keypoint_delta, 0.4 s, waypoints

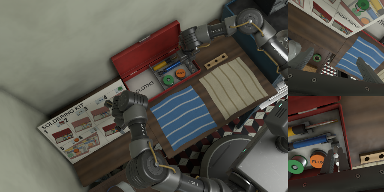R 52 1371 666, 0 100 0, 87 0 50, 13. L -211 1204 309, 0 100 0, 67 0 74, 110. Base. Camera 1428, -12 94 33, 99 13 0

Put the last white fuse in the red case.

R500505500504500503495500498 L500500500500500500500500500 B500500500
